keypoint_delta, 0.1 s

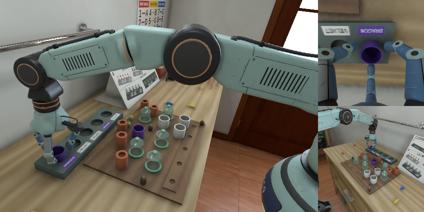R -257 429 433, 0 100 0, -75 0 -67, 57, tips 0 -36 147, 32 19 147, -31 18 146. Base. Camera 481, 5 49 87, 99 -11 0

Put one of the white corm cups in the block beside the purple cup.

R504472504498500497504500502t500500500i500500500m500500500 B500500500
